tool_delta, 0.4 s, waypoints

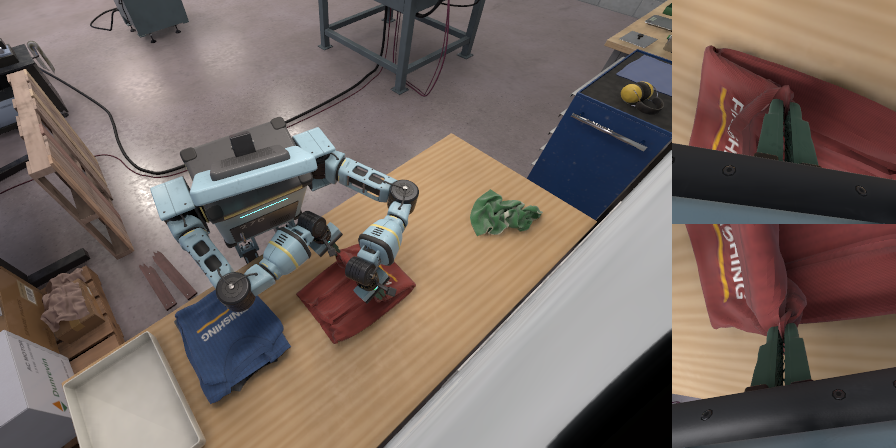R -32 1066 679, 34 94 9, -70 32 -63, 4. L 119 1081 510, 35 93 7, -70 31 -64, 4. Base. Camera 1207, -2 80 60, 100 3 0

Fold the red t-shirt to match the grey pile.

R498550502516502499499 L497543501516502500498 B500500500
